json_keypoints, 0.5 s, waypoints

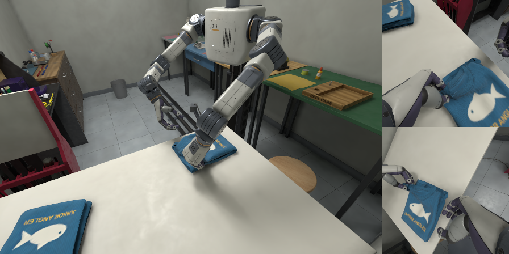R 564 81 888, -55 71 -44, 69 9 -72, 33, tips 15 23 124, 21 71 125, 4 71 125, -12 71 122, -27 73 110. L 645 282 854, -54 -11 -83, -78 43 45, 0, tips 11 -39 125, 20 -52 126, 4 -55 127, -13 -50 122, -28 -52 109. Base. Camera 1024 629 1362, -57 -58 -58, -69 72 -5
{"right": {"points": [629.6, -4.9, 940.2, 545.5, 78.4, 906.7, 582.6, 83.2, 868.4], "thumb": [15.0, 22.8, 124.0], "index": [21.0, 71.3, 124.9], "middle": [3.8, 71.1, 125.0], "ring": [-12.4, 71.3, 121.6], "little": [-27.3, 72.9, 109.5]}, "left": {"points": [710.1, 295.4, 954.5, 637.4, 286.0, 859.0, 653.1, 277.4, 850.0], "thumb": [10.7, -38.6, 124.7], "index": [20.4, -51.6, 125.8], "middle": [4.1, -54.6, 126.7], "ring": [-12.7, -49.9, 121.9], "little": [-28.1, -52.2, 109.5]}, "base": [0.0, 0.0, 0.000]}

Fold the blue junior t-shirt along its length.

{"right": {"points": [629.6, -4.9, 940.1, 545.5, 78.3, 906.6, 582.5, 83.2, 868.4], "thumb": [15.0, 22.9, 124.0], "index": [21.1, 71.6, 124.9], "middle": [3.8, 71.2, 125.0], "ring": [-12.4, 71.4, 121.6]}, "left": {"points": [710.3, 297.9, 957.2, 630.4, 292.2, 865.1, 666.8, 272.4, 846.0], "thumb": [15.4, -26.9, 124.9], "index": [20.9, -66.7, 125.3], "middle": [3.6, -66.6, 124.9], "ring": [-12.7, -66.3, 121.3], "little": [-27.0, -68.0, 109.4]}}
